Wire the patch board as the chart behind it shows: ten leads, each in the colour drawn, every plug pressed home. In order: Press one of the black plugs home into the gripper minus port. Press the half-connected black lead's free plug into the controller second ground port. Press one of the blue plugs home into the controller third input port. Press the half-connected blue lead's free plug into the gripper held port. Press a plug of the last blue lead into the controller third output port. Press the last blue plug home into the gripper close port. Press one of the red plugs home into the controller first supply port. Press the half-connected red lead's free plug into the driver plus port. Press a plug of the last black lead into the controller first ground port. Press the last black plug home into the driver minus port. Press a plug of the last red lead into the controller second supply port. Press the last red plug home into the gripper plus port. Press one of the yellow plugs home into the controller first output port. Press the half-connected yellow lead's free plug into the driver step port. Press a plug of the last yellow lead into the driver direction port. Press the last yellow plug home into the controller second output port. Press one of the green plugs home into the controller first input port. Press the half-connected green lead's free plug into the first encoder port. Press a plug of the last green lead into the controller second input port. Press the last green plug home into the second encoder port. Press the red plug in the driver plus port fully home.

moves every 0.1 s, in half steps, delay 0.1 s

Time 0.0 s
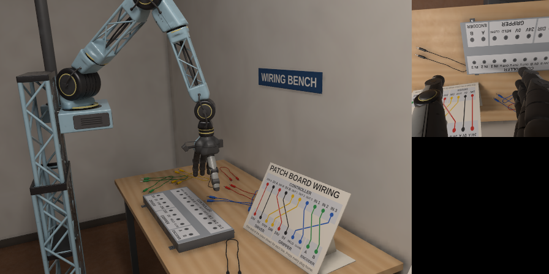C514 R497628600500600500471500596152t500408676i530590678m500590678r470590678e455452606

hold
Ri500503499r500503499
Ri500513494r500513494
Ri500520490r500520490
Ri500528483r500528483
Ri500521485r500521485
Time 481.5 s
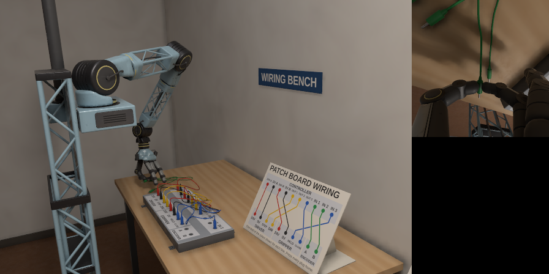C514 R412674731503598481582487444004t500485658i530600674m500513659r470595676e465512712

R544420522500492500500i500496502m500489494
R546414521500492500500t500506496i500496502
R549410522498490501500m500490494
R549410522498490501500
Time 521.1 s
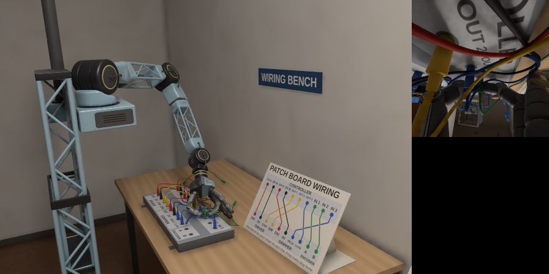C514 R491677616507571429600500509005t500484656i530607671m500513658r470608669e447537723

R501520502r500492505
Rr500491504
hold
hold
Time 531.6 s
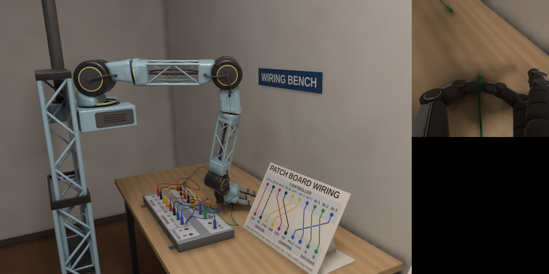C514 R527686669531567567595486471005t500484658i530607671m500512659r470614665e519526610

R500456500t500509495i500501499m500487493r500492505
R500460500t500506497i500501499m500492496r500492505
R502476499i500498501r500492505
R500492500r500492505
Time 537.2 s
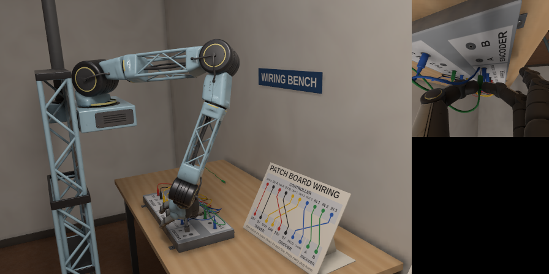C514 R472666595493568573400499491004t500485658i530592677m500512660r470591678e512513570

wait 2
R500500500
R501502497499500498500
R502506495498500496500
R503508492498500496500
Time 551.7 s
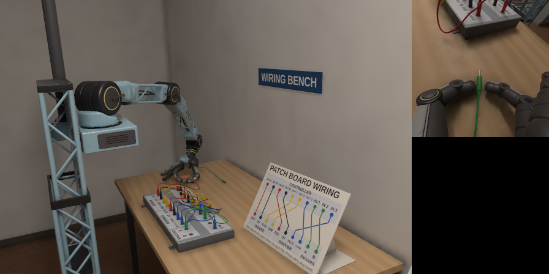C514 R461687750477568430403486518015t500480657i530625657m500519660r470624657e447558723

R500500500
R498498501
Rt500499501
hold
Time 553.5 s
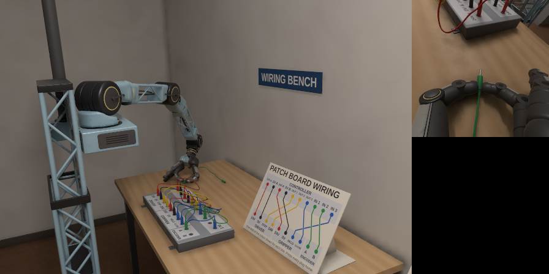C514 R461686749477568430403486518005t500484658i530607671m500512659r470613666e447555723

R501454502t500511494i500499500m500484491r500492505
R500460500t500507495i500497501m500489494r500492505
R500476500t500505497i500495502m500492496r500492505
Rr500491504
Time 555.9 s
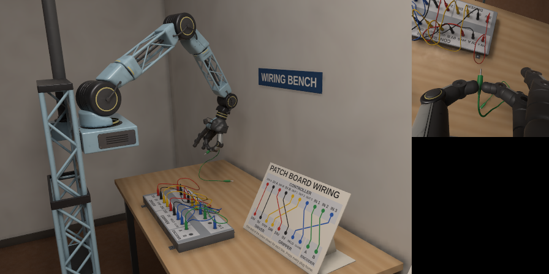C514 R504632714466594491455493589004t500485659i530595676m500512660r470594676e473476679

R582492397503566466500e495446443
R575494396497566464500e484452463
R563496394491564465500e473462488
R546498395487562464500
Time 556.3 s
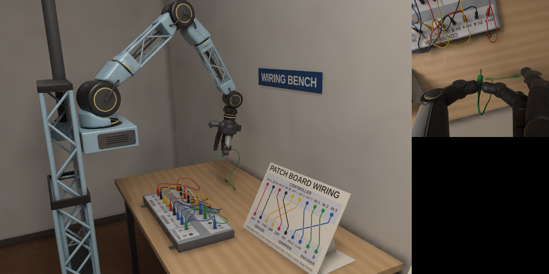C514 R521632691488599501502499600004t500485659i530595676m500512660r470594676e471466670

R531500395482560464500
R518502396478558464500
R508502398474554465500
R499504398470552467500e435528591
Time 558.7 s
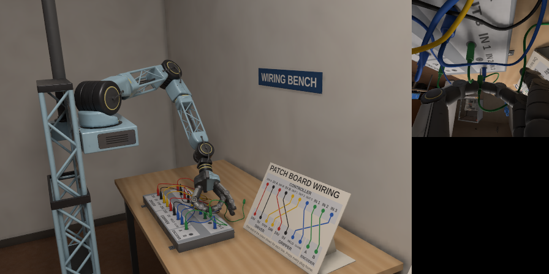C514 R497666605507569428600500509004t500485659i530592677m500512660r470592677e451534722

Ri500502499r500502499
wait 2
R500500500
R499502503503500501500
R496506506
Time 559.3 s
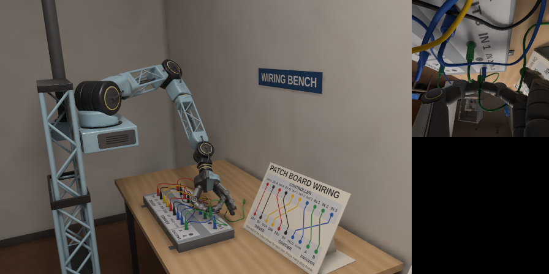C514 R497666605507569428600500509004t500485659i530593677m500512660r470593677e452533721

R496508506503500501500
R496508506503500501500
R498508505503500501500
R497510503503500501500
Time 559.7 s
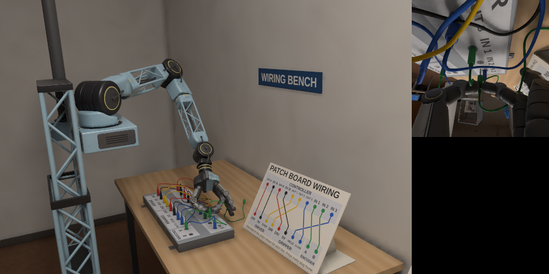C514 R496667606506570429600500509004t500485659i530593677m500512660r470593677e452532721

R499512503
R499510503
R500510500
R500510500
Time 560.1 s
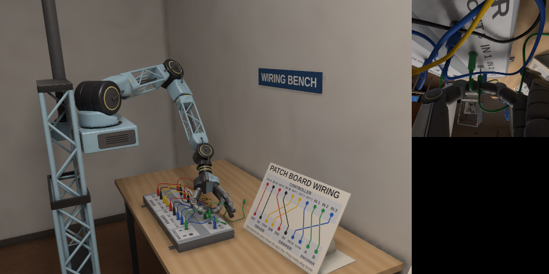C514 R496669607506571430600501509004t500485659i530593677m500512660r470593677e453533720

R500512500
R500510500
hold
hold
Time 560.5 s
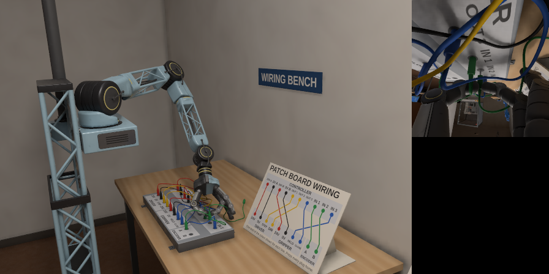C514 R496672607506571430600500509004t500485659i530593677m500512660r470593677e453535720

R500502500i500502500m500486492r500501500
R500504500m500485491
R499508498t500513492m500482489
R499510498t500515491m500479487
R500512500t500516489m500477485
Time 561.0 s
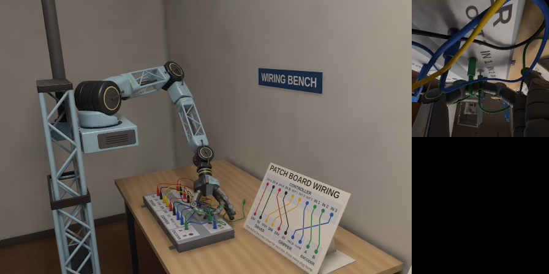C514 R496673607506571430600500509004t500485659i530595676m500512660r470594676e454536720

Rt500513491i500504498m500481488r500505498
Rt500504495i500516491m500492494r500517491
R501500497t500496499i500520488m500503499r500521488
Rt500494500i500523484m500506500r500519488
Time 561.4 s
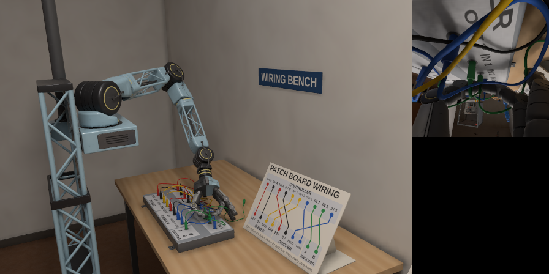C514 R496673607506571430600500509004t500484659i530604672m500512660r470605672e454537720

R500502496t500494500m500507501r500514490
R501504493t500495500i500510492m500505501r500509492
R502504490t500496499i500505496m500502500r500506495
R502504490t500501500m500499500
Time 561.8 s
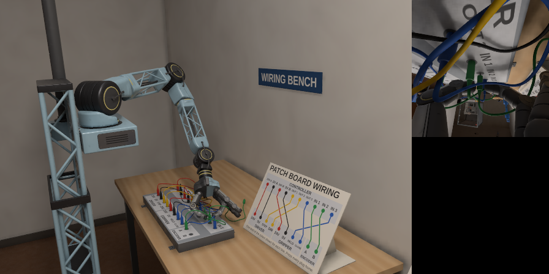C514 R496674606506571430600501509017t500479658i530624657m500519660r470620661e455537719

Rt500506500m500495500
R498502496
R499502498m500495500
R502504499t500499500m500498499
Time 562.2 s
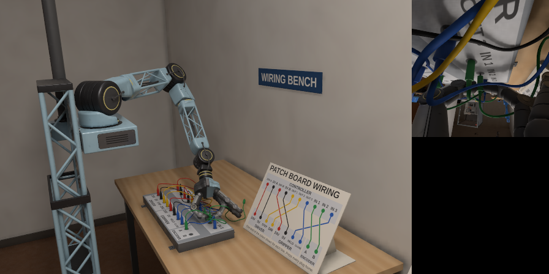C514 R496674605506571430600501509009t500483658i530625657m500515660r470623659e456538719

R502506499t500506496i500496504m500487493r500499501
R502508499t500513492i500493506m500477485r500496504
R500510500t500517490i500493506m500472481r500492507
R500514500i500492506r500491507
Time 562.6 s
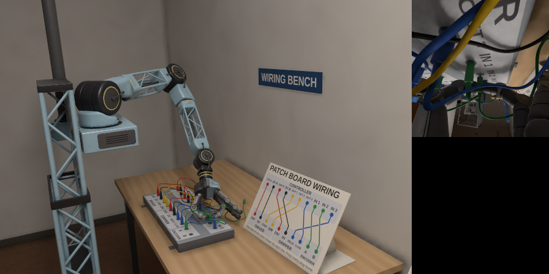C514 R496675605506571430600501509005t500483656i530620661m500513659r470620661e456539719

R500518500i500492506r500492506
R500520500i500492506r500492506
R502520499i500492505r500492505
R502518499i500492505
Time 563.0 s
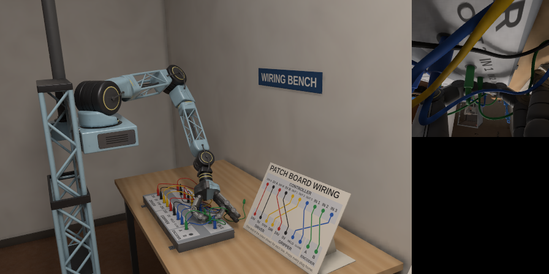C514 R496677605506571430600500509005t500484656i530610669m500513659r470609669e456540719

R502520499i500492505r500497502
R502522499i500492504r500496502
hold
hold
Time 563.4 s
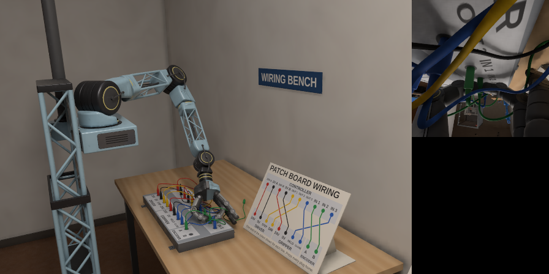C514 R496677605506571430600500509006t500484656i530601674m500513658r470604672e457540719

Ri500495502m500473483r500497502
Rr500496502
hold
R502516499t500514493i500503499m500477486r500502499
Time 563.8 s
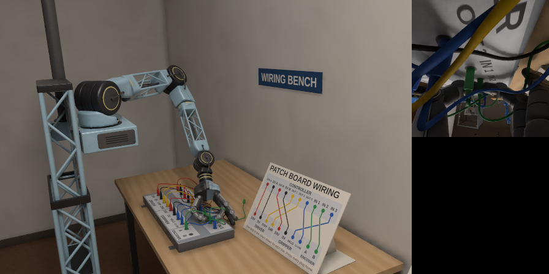C514 R496677605506571430600500509006t500484656i530596676m500513658r470599675e457540719

R502510499t500505498i500515492m500489495r500514491
R502506499t500498501i500526483m500502500r500520486
R500504500t500496502i500523484m500506501r500517488
R501494506t500495503m500506502r500514490
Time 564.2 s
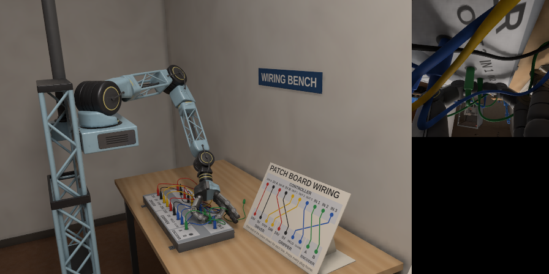C514 R496677605506571430600500509008t500483656i530614665m500514659r470613665e457540719

R500478515i500507495m500505502
R498454525505500502500t500496502m500502501r500505496e486440504
R495434528514500503500t500499500m500499500e504398485
R497426523520500502500m500499500e521372467
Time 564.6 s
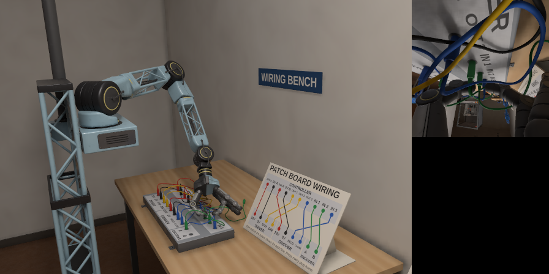C514 R496671609506573432600501509018t500478659i530625657m500519660r470625657e454535720

R500432515522500501500e536368447
R502440510523502503500e545372433
R503442507523502503500t500501500
R503438507521502504500
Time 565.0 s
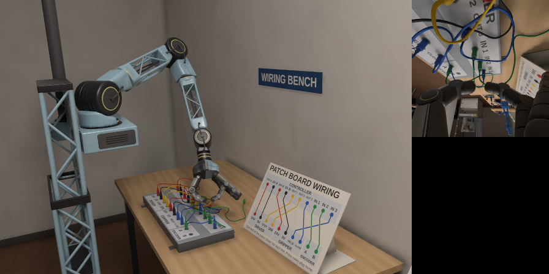C514 R496657613505583445600500510016t500478658i530625657m500518660r470625657e460507710

R510426509520502502500e511380425
R515416509520502500500e487388436
R521424513523504499500e490394426
R527446517529504501500e513402400
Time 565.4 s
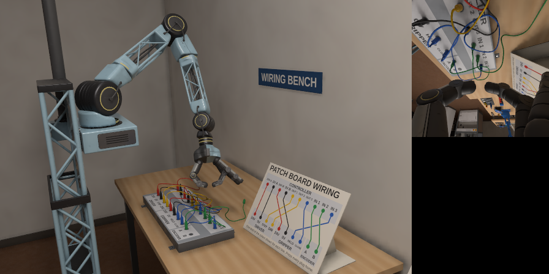C514 R499639616505592461600499508016t500479658i530625657m500518660r470625657e462476689

R533464521532504499500e531410380
R534476522532504499500e535424374
R532484523532504499500e535444380
R528492519528502499500
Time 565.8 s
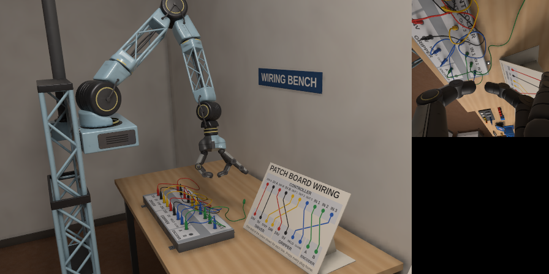C514 R505633621505598482600496505016t500479658i530625657m500518660r470625657e468460666

R521498513520502500500
R512500508511502500500
R503500507506500499500
hold
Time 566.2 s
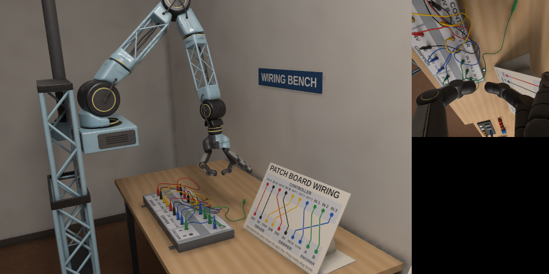C514 R509633623506599490600495504016t500479658i530625657m500518660r470625657e471457656

hold
hold
hold
R503504507500502496500
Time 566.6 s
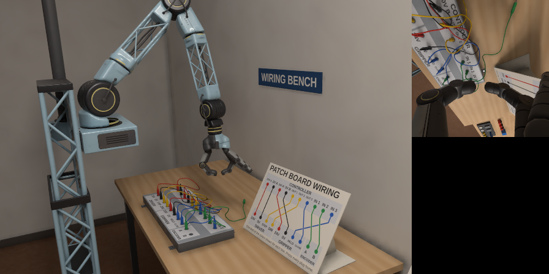C514 R508633623506599491600495505016t500479658i530625657m500518660r470625657e472457653

R507508510499502494500e507498482
R506510513499502492500e510498474
R504512514500500491500e521494447
R504510514500502491500e527492421
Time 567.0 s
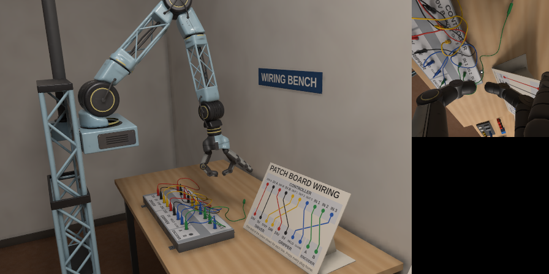C514 R510635625510599491599490503016t500479658i530625657m500518660r470625657e473456650

R507506510500502491500e527492406
R508506514500502491500
R511508519502502488500
R509510520502502488500
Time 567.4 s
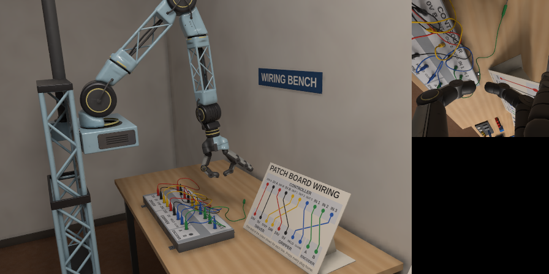C514 R511637628518598490598482502016t500479658i530625657m500518660r470625657e480456630

R512510517502502488500
R511510519502502488500
R510510522502502488500
R510510518502502488500
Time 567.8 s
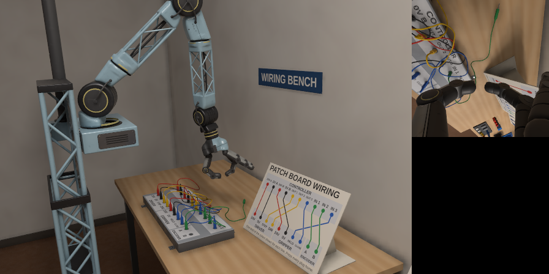C514 R514639632525596490597475500016t500479658i530625657m500518660r470625657e483458623

R509512516502502488500
R508512518501502487500
R511514526501502487500
R525526548500506480500e544552505
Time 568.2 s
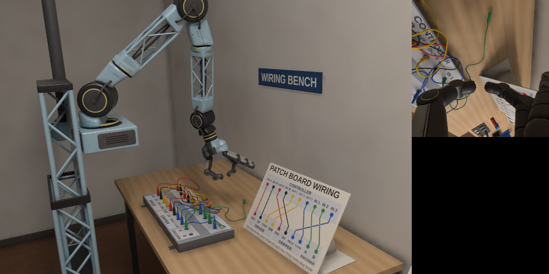C514 R516641636533594489594466499016t500479658i530625657m500518660r470625657e488463619

R541540574500510474500e556578533
R547540584510506483500e549570513
R545528579529496501500
R541516560542490510500
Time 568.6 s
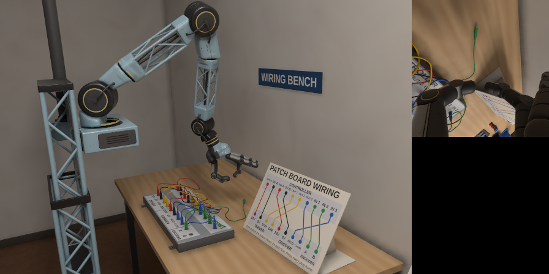C514 R525648651544590492589456493016t500479658i530625657m500518660r470625657e497475623

R532508538545488513500e518528376
R522506530543488514500e514530372
R517504523542490512500e511540364
R514504518542490512500e511556354
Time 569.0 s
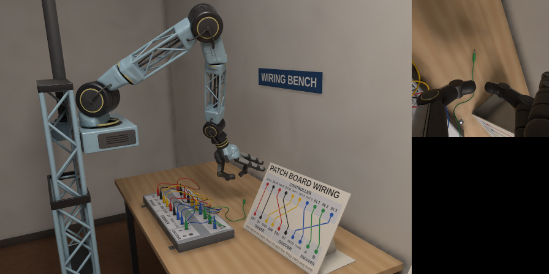C514 R531650661534591525594468488016t500479658i530625657m500518660r470625657e502482597

R515506515540492511500e508574344
R515506515540492511500e502590338
R513506516542494510500e495606337
R513512514538494507500e489620350
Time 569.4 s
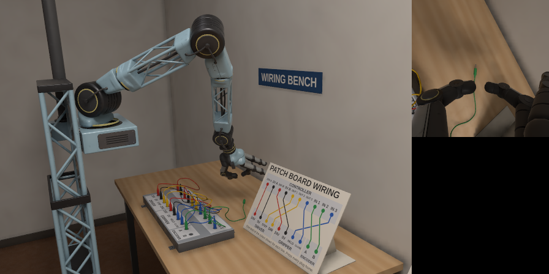C514 R534651665526584547596478486016t500479658i530625657m500518660r470625657e503493576

R513526514533496505500e491630373
R512540519528498505500e490638397
R511544519526498504500e486642412
R509562516521500504500e487646434
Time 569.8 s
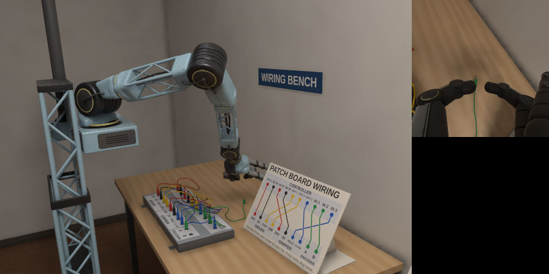C514 R537657669522574564598485484016t500479658i530625657m500518660r470625657e501517552

R506588513513500501500e493640459
R502600510508500499500
R499590507
R496568500
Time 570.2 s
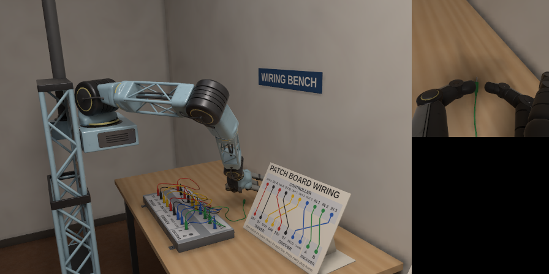C514 R539676671521568571598487483016t500479658i530625657m500518660r470625657e499550543

R497542499
R500522500
R498510501
hold
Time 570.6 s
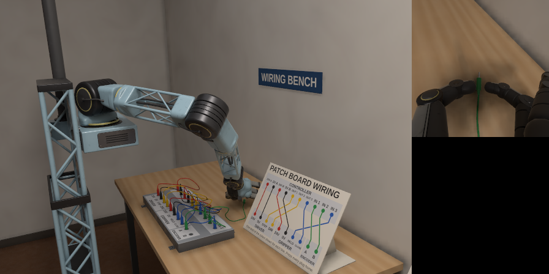C514 R539682671521567571598487483016t500479658i530625657m500518660r470625657e499556543

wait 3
R500500500
R503504503500498500500
R504508505
R504510505500498500500
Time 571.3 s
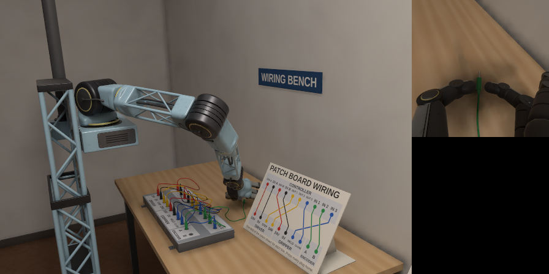C514 R539682672521568571598487484016t500479658i530625657m500518660r470625657e499557544

R502510504500498500500
R499512503
R499512503
R500512500
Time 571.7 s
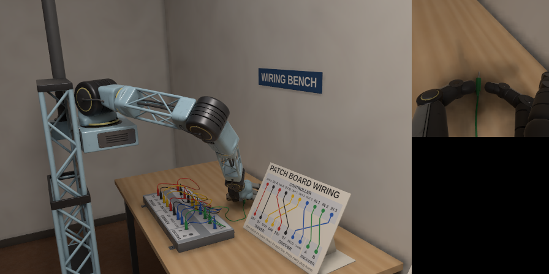C514 R539685672520568571598487485016t500479658i530625657m500518660r470625657e499559545

R500510500
R500510500
R500510500
R498512501
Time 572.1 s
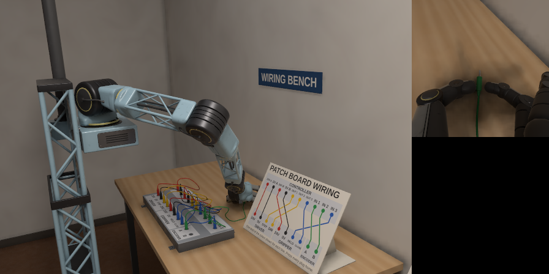C514 R539687672520568571598487485016t500479658i530625657m500518660r470625657e499561545

R500500500
hold
hold
hold
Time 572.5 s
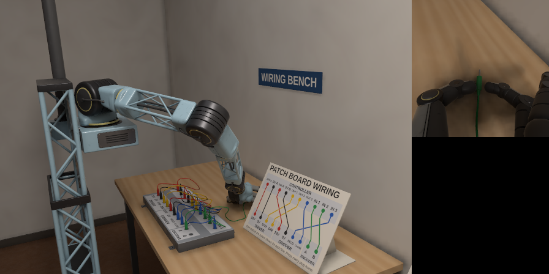C514 R540687672520568571598487485015t500480658i530625657m500518660r470625657e499561545

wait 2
R498500501m500499500
R498504501m500499499
R498506501t500502499i500498502m500495498r500498502
R500506500t500506497i500495504m500489495r500495504
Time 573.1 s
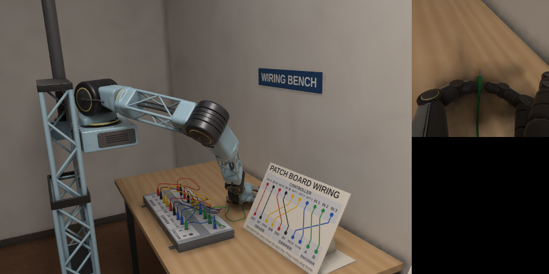C514 R539688673520568571598487485014t500480657i530625657m500518660r470625657e499561545

Rt500509496i500492506m500484492r500492507
Rt500511495i500493506m500485491r500492507
Ri500492506m500486492
R500506500500498500500t500511495i500492506m500485492r500490508
